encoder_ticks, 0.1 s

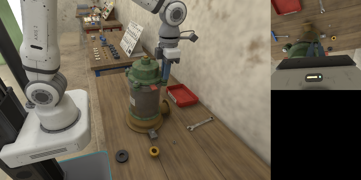R joints 7 11 110 1 60 -3, 505 -53 293, 0 1 -100, -7 -100 -1, 14. Torso joints 434. Base. Camera 260 -515 582, 21 79 -58, 96 -26 -2
2128,2168,3299,2054,2727,2009,14,434,0,0,2048

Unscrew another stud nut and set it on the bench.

2127,2169,3295,2054,2729,1680,0,434,0,0,2048
